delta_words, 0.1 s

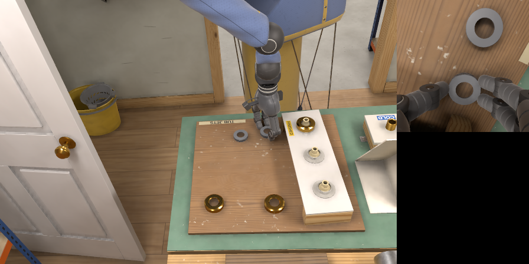R 116 966 932, 0 100 0, -29 0 96, 42, tips 0 -32 177, 15 32 178, -15 33 178. Base. Camera 1880, -9 71 70, 99 13 0

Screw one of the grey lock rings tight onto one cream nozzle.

R up 3 away 1 ccw 2 close 15t500506499i500496499m500496499 B500500500
